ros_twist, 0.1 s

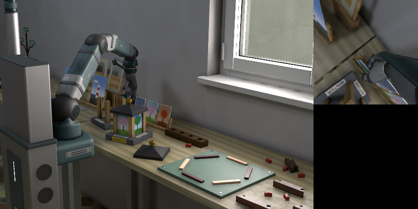R 551 310 100, -60 -11 -79, 78 14 -61, 9, tips 16 45 123, 23 67 97, 5 70 104. Base. Camera -761 -1630 710, 60 76 -26, 79 -62 1

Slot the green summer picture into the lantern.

twist: {linear: {x: 0.000, y: 0.000, z: 0.000}, angular: {x: 0.00, y: 0.00, z: 0.00}}
gripper: {position: 0.004}
thumb: {thumb_x: 0.011, thumb_y: 0.068, thumb_z: -0.029}
index: {index_x: 0.000, index_y: 0.000, index_z: 0.000}
middle: {middle_x: 0.000, middle_y: 0.000, middle_z: 0.000}
cmd_vel: {linear: {x: 0.000, y: 0.000}, angular: {z: 0.00}}
